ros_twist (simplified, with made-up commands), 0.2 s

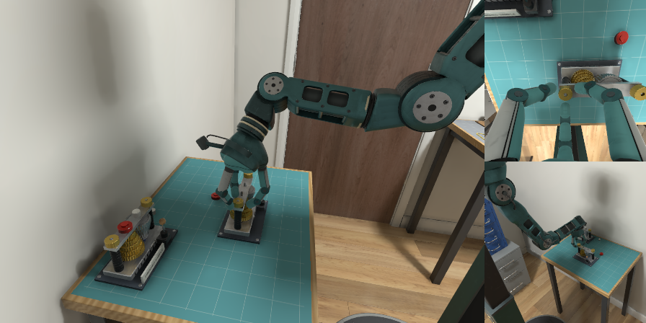R 535 10 104, 8 1 -100, -53 -85 -5, 36, tips 0 -26 153, 23 13 153, -23 13 153. Base. Camera 439 497 461, 16 -87 -47, -98 -20 3

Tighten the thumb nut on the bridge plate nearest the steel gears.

twist: {linear: {x: 0.001, y: 0.001, z: 0.015}, angular: {x: -0.09, y: -0.01, z: 0.97}}
gripper: {position: 0.034}
thumb: {thumb_x: 0.000, thumb_y: 0.000, thumb_z: 0.000}
index: {index_x: 0.000, index_y: 0.000, index_z: 0.000}
middle: {middle_x: 0.000, middle_y: 0.000, middle_z: 0.000}
cmd_vel: {linear: {x: 0.000, y: 0.000}, angular: {z: 0.00}}
